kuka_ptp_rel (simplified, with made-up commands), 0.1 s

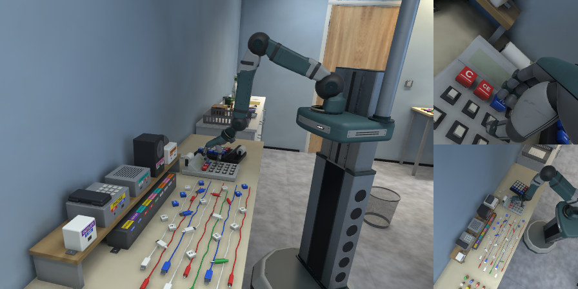R joints 33 58 119 -35 0, 475 -251 855, 3 -2 -100, 84 -55 3, 33, tips 15 21 124, 24 69 124, 6 69 124. Torso joints 777. Base. Camera 846 963 1373, -29 -90 -32, -96 29 5

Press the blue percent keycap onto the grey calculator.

PTP_REL {A1 -0.01, A2 -0.11, A3 0.02, A4 0.09, A5 0.01}
GRIP(37.6)
SET_middle({middle_x -0.3, middle_y 1.1, middle_z 1.0})
